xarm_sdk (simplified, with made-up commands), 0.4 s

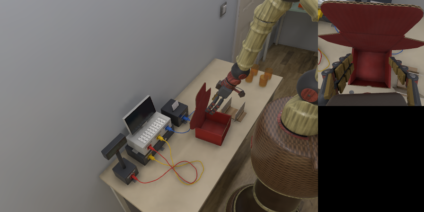R 418 -165 1042, 44 -4 -90, -9 -100 0, 90. Base. Camera 304 758 1954, 31 -65 -69, -94 -30 -13
arm.set_servo_cartesian([417.8, -165.1, 1041.7, 180.0, -25.9, -5.2])
arm.set_gripper_position(582)
base.move(0.0, 0.0, 0.0)

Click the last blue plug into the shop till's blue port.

finish()
